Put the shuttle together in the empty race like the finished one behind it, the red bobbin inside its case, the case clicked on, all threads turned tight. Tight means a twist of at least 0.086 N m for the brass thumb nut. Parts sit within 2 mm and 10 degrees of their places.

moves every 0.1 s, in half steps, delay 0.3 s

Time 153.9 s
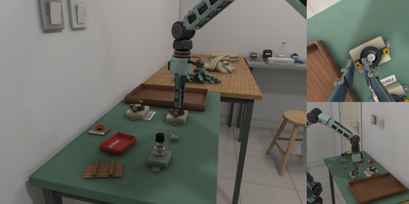C519 R529581481500600500464500407022e575468420

R501500498500392500500
R500500500501392503500
R500500500501390503500e534520519
R500500500502392501500
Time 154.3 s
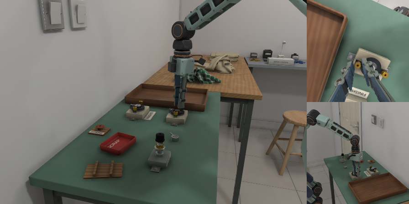C519 R529581481500600500545500411022e580470423

R499500502502392501500
R498500499500392500500
R500500500500392500500
R500500500502392501500
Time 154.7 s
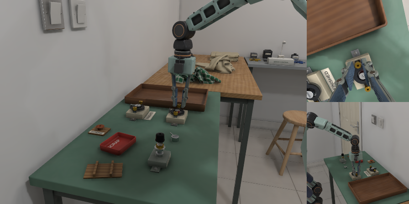C519 R529581481500600500596500474022e587474426

R500500500501400503500
R500502500499436502500
R502500501500478500500
hold
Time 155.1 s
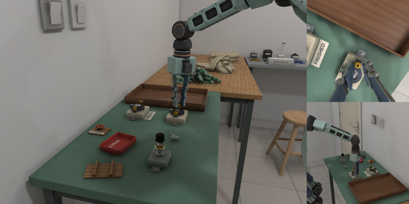C519 R529581481500600500585500553022e591478429

R498500499500500500487
hold
hold
hold
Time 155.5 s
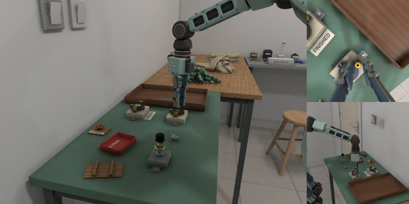C519 R529581481500600500573500568022e592479430

hold
R501500498500502500494
hold
R501500498500500500500
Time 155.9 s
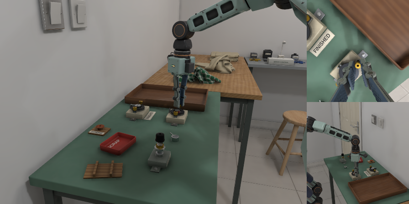C519 R529581481500600500573500568015e592479430

hold
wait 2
R500500500498546499500e494496498
R502500501498592499500
R502500501498608499500
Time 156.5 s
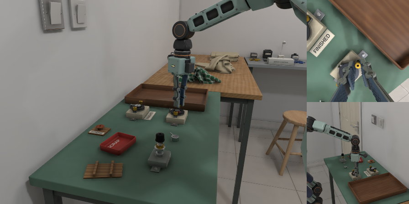C519 R529581481500600500574500567015e592479430

R502500501499610497500
R500500500499610497500e476484488
R500500500499610497500
R501500498498610499500
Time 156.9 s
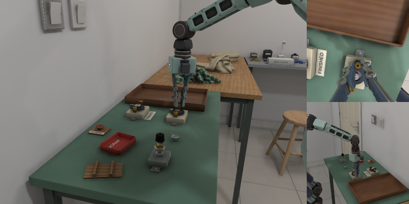C519 R529581481499600500600501509015e590476428

R501500498499608497500
R501500498499608497500
R501500498499608497500
R501500498498608499500
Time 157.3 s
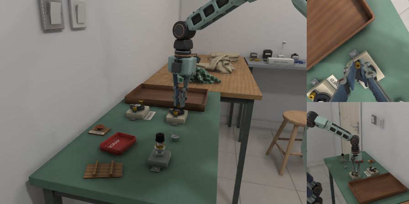C519 R530581481499600500573501432015e585472425

R501500498498608499500e476492488
R501500498499608497500
R501500498499608497500
R500502500498610499500
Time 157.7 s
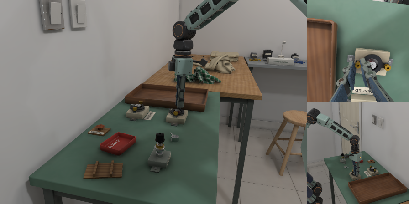C519 R530581481499600500498500400015e578469422

R500502500498608499500
R498502499498610499500
R498500499498610499500e476498488
R498500499498608499500
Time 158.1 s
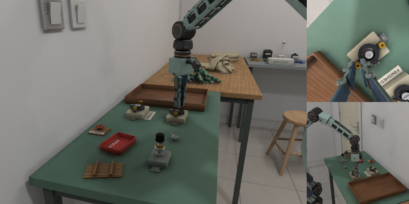C519 R530581481500600500425500434015e572467418

R500500500498606499500
R500502500499608497500
R500500500501608498500
R500500500501610498500
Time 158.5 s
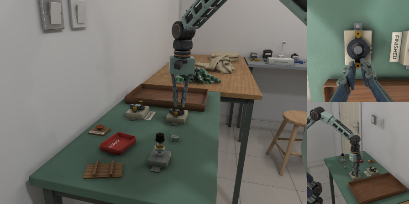C519 R529581481500600500401500511015e566466415

R500500500498608499500
R499500502498610499500
R500502500499610497500e474504490
R500502500499608497500
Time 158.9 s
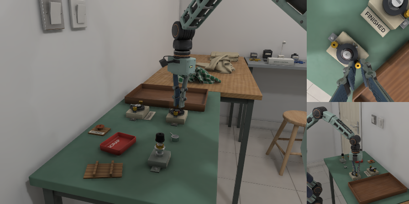C519 R529581481500600500441500581015e560466412

R500500500499610497500
R502500501501608498500
R502502501501608498500
R502500501500610500500
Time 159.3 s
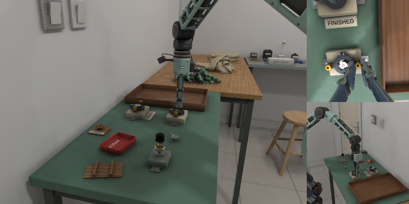C519 R529581481499600500521500598015e554467410

R502502501498602499500
R502500501499562497500
hold
hold
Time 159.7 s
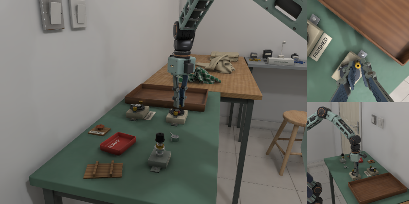C519 R529581481499600500586501552015e547469406

R500500500500500500500
R500500500500500500510
R500500500500500500508
hold
hold
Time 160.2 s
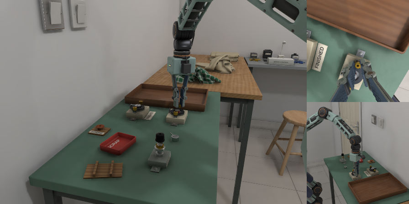C519 R529581481500600500594500535015e545470405

R500500500500492500500
R500500500500454500500
R500500500502412501500
R498500499502394501500
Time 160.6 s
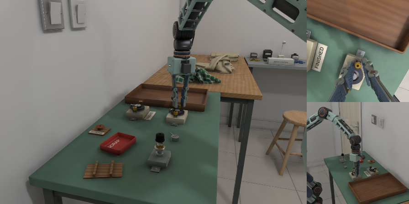C519 R529581481500600500594500535023e545470405

R499500497500392500500
R500500500500392500500
R500500500499390502500
R500500500499390502500
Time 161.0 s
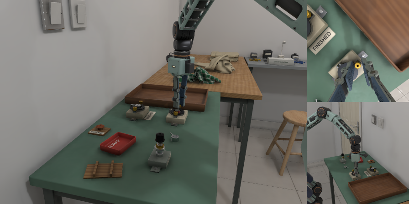C519 R529581481500600500561500579023e549468407

R500500500500390500500
R500500500502392501500
R500500500502390501500
R503500499500392500500
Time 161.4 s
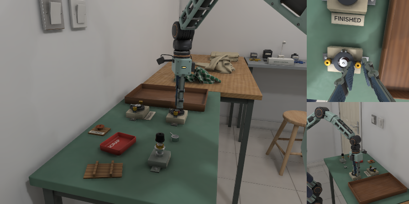C519 R529581481500600500482500598023e555467410

R500500500500390500500
R499500502499392502500
R500500500499394502500
R502500501500392500500
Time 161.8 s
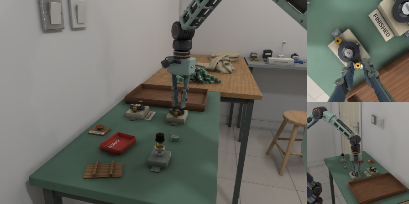C519 R529581481501600500415500553023e560466413

R500500500502392501500e532504517
R500500500502392501500
R501500498500390500500
R498500499500392500500
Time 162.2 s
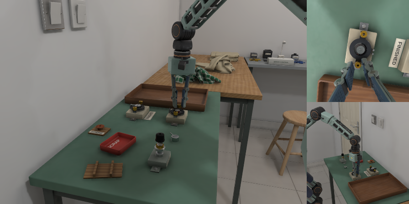C519 R529581481500600500404500474023e566466416

R500500500499390502500
R502500501499390502500
R500500500502390501500
R500500500502392501500
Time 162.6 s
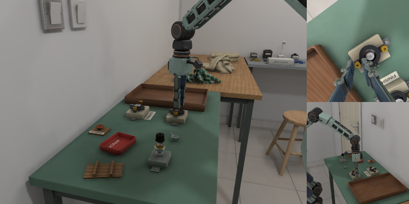C519 R529581481500600500455500411023e573467419

R500502500502394501500e532516517
R500502500502392501500
R500500500500392500500
R500500500500390500500
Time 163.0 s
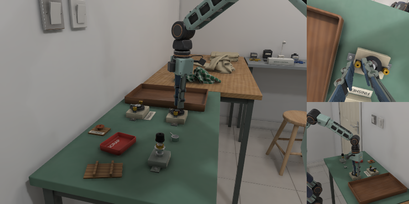C519 R529581481500600500536500407023e579469422

R500500500501392503500
R501500498501390503500
R500500500502390501500
R499500502500392500500
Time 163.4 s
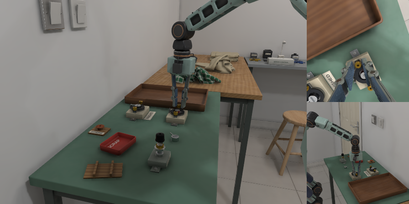C519 R529581481500600500593500463023e585473426

R498500499500400500500
R500500500502436501500
hold
R500500500500498500500
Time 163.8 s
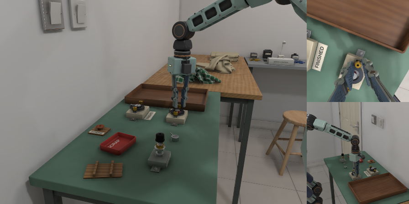C519 R529581481500600500590500544023e590477428

R500500500498502499486
hold
R500500500500500500500
R500500500
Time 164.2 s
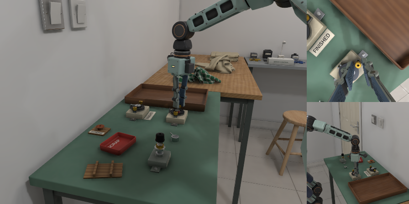C519 R529581481500600500574500568023e591478429

hold
hold
R500500500500500500494
hold
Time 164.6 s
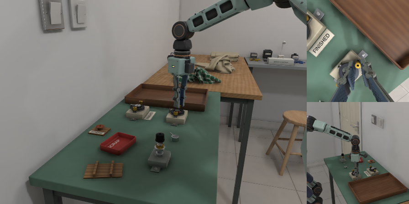C519 R529581481500600500574500568015e591479429

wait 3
R500500500500546500500e499494497
R500500500500592500500
R500500500498608499500
R500500500498610499500
R500500500498608499500
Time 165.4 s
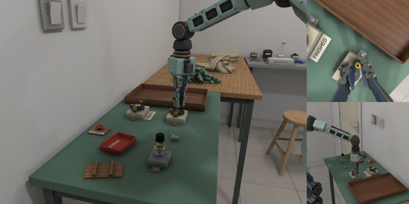C519 R529581481500600500588500548015e591478429

R500500500499608497500
R500500500499610497500e477484486
R501500498499610497500
R501500498498610499500
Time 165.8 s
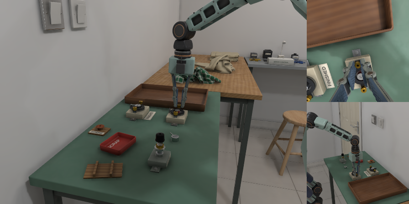C519 R529581481499600500595501468015e586474426

R500500500499610497500
R500500500499610497500
R500500500498610499500
R500500500498610499500
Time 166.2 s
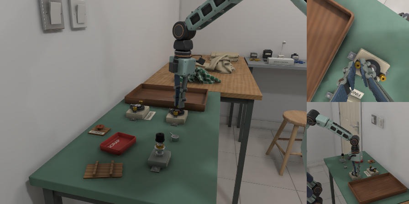C519 R530581481499600500540501408015e581470423

R500500500498610499500e475494488
R500500500499608497500
R500500500498608499500
R500500500498608499500
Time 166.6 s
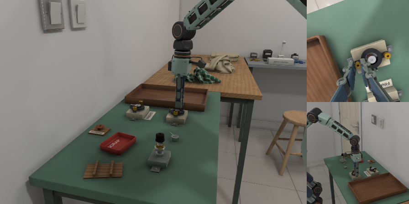C519 R529581481500600500458500409015e574467420

R500500500499606497500
R500500500499608497500
R500500500501608498500e477498486
R500500500501608498500
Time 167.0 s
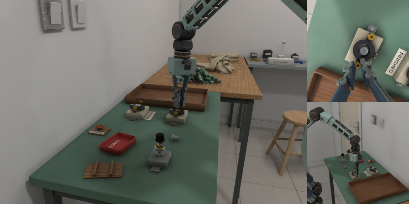C519 R529581481500600500405500470015e568466417

R500500500500610500500
R500500500500610500500
R500500500498610499500
R500500500499608497500
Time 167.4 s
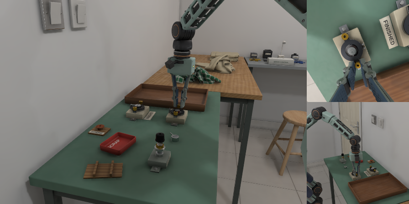C519 R529581481500600500413500550015e562466414

R500500500499610497500
R500500500501608498500
R500500500500608500500
R500500500498608499500
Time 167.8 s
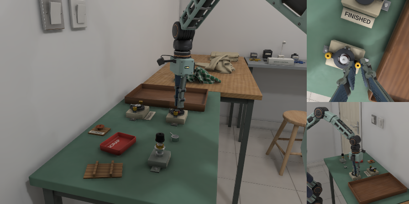C519 R529581481500600500479500598015e556467410

R500500500499608497500
R500500500499608497500e476510488
R500500500501604498500
R500500500500564500500
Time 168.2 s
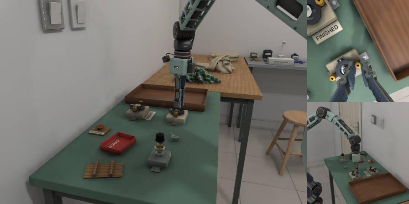C519 R529581481499600500558501582015e549468407

hold
hold
hold
R500500500500500500510
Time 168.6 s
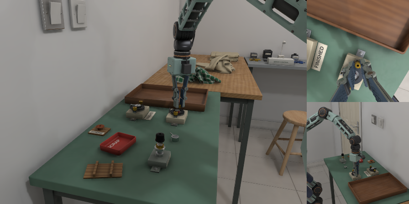C519 R529581481500600500594500535015e545470405

R500500500500500500508
hold
hold
R500500500500476500500
R500500500500432500500
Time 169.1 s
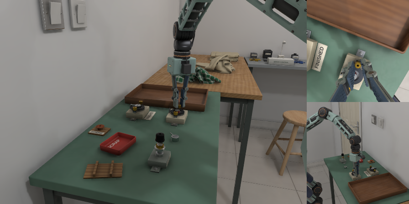C519 R529581481500600500594500535022e545470405

R500500500500400500500
R500500500502392501500
R500500500502390501500
R500500500500390500500
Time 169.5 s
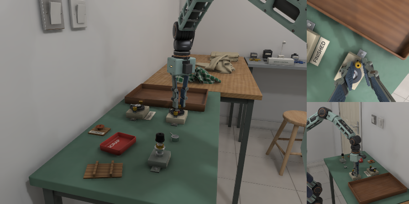C519 R529581481500600500583500556023e546470406

R500500500500390500500
R500500500499390502500
R500500500499390502500
R500500500500390500500
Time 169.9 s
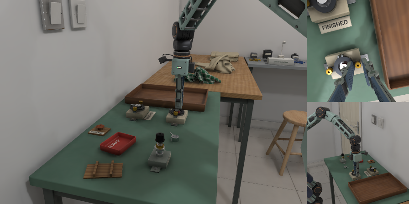C519 R529581481500600500515500599023e552468409

R501500498502392501500e532494517
R500500500501392503500
R502500501499392502500
R500500500500390500500
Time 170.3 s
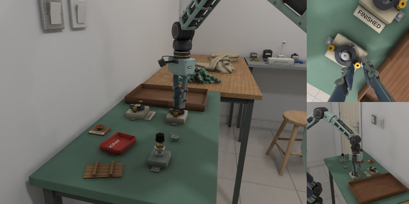C519 R529581481500600500436500577023e558467412

R500500500502390501500
R500500500502392501500
R500500500500392500500
R500500500500392500500
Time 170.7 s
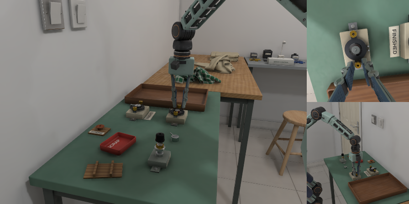C519 R529581481500600500400500504023e565466415

R500500500500390500500
R500500500500392500500e534510517
R500502500501392503500
R500500500501392503500
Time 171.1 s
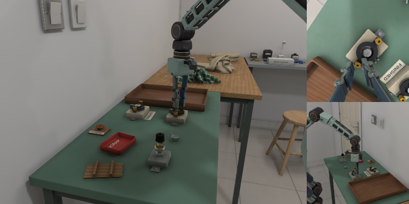C519 R529581481500600500430500429023e570467418

R500500500500392500500
R500500500500392500500
R500500500502392501500
R500500500502392501500
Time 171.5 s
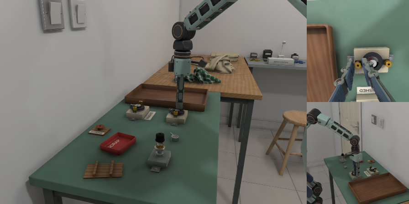C519 R529581481500600500506500400023e578469421

R500502500500392500500
R500502500499390502500
R500500500501390503500
R500500500502390501500e529520515
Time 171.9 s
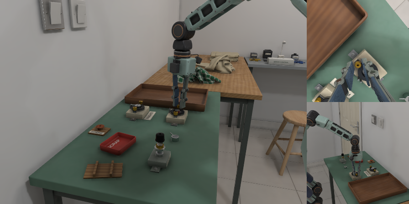C519 R529581481500600500577500436023e583472424

R498500499502390501500
R500500500499392502500
R500500500500418500500
R500500500502460501500
